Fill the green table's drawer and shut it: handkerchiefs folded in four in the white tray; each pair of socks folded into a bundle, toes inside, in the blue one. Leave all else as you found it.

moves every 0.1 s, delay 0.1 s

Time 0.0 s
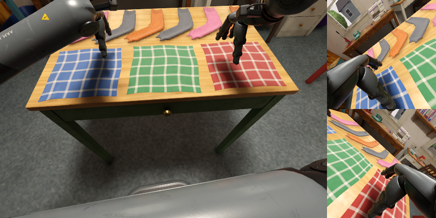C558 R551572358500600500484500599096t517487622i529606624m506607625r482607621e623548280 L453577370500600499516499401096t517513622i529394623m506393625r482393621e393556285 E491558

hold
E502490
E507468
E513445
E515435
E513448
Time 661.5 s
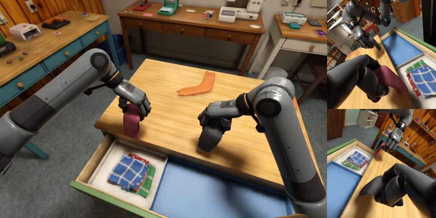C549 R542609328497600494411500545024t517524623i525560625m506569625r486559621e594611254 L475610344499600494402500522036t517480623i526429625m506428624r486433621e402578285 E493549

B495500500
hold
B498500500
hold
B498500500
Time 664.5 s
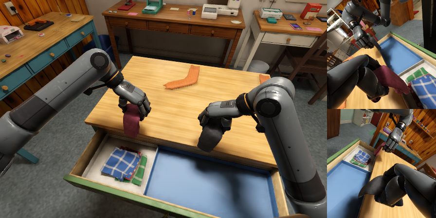C549 R542609328497600494411500545024t517524623i525560625m506569625r486559621e594611255 L475610344499600493402500522036t517480623i526429625m506428624r486433621e402578285 E493549

B500500484
B500500485
B500500487
B500500489
B500500490
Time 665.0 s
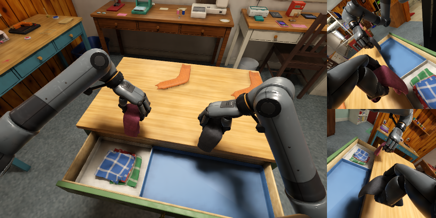C549 R542609328496600494411500545024t517524623i525560625m506569625r486559621e594611254 L475610344499600493402500522036t517480623i526429625m506428624r486433621e402578285 E493549

B500500493
B500500496
hold
B500500498
B500500496
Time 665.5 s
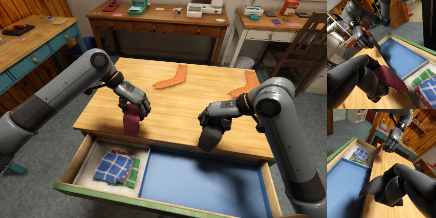C549 R542609328497600494411500545024t517524623i525560625m506569625r486559621e594611254 L475610344499600493402500522036t517480623i526429625m506428624r486433621e402578285 E493549

B500500493
B500500491
B500500488
B500500486
B500500485
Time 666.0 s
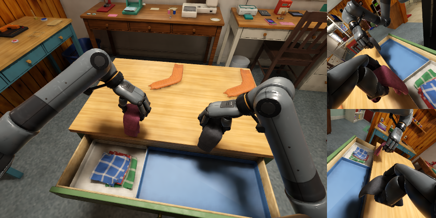C549 R542609328497600494411500545024t517524623i525560625m506569625r486559621e594611255 L475610344499600493402500522036t517480623i526429625m506428624r486433621e402578285 E493549

B500500484
B500500483
B500500483
B500500484
B500500484
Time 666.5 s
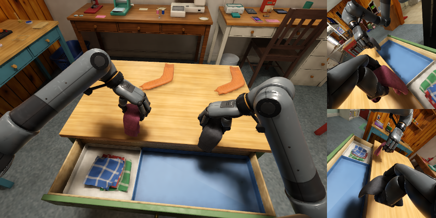C549 R542609328497600494411500545024t517524623i525560625m506569625r486559621e594611255 L475610344499600493402500522036t517480623i526429625m506428624r486433621e402578285 E493549

B500500485
B500500487
B500500489
B500500491
B500500493
